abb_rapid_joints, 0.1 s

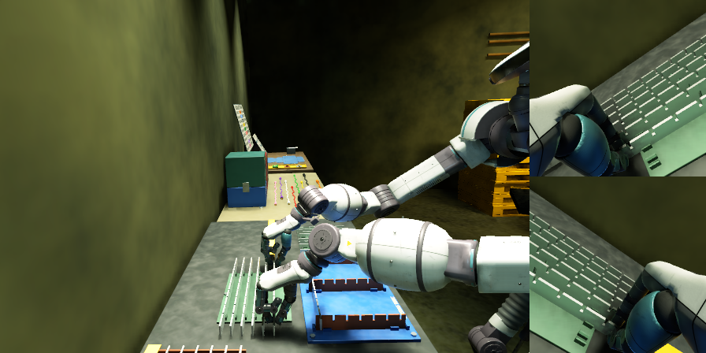R joints 72 19 -49 84 17 -74 45, 887 -30 27, 11 0 -99, 99 0 11, 0, tips 21 46 153, 24 71 155, 9 54 93. L joints 87 49 -75 86 42 -51 48, 887 293 27, 11 0 -99, -99 1 -11, 0, tips 22 -46 154, 24 -71 156, 9 -54 93. Torso joints 480. Base. Camera 869 1078 558, 3 -98 -20, -100 -3 -4
T_ROB_R: MoveAbsJ [72.0,18.6,-49.4,84.2,16.9,-74.3,45.0], vmax, fine, tool0;
T_ROB_R: g_MoveTo 0.0;
T_ROB_R: Set_thumb [21.1,45.7,153.1];
T_ROB_R: Set_index [24.2,71.3,154.8];
T_ROB_R: Set_middle [8.9,54.0,93.0];
T_ROB_L: MoveAbsJ [87.2,48.5,-74.6,86.3,42.5,-51.5,48.2], vmax, fine, tool0;
T_ROB_L: g_MoveTo 0.0;
T_ROB_L: Set_thumb [21.7,-46.4,153.6];
T_ROB_L: Set_index [24.1,-71.2,155.6];
T_ROB_L: Set_middle [8.9,-54.2,92.9];
Set_torso [479.9];
Set_base [0.0,0.0,0.0];

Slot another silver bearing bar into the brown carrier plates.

T_ROB_R: MoveAbsJ [72.0,18.6,-49.4,84.2,16.7,-74.4,45.2], vmax, fine, tool0;
T_ROB_R: Set_thumb [21.1,49.6,153.1];
T_ROB_R: Set_index [24.2,67.3,154.8];
T_ROB_R: Set_middle [8.8,54.1,92.5];
T_ROB_L: MoveAbsJ [87.2,48.5,-74.6,86.3,42.4,-51.5,48.2], vmax, fine, tool0;
T_ROB_L: Set_thumb [21.7,-49.5,153.5];
T_ROB_L: Set_index [25.2,-65.1,155.1];
T_ROB_L: Set_middle [8.9,-54.2,93.0];
Set_base [-0.1,0.1,0.0];
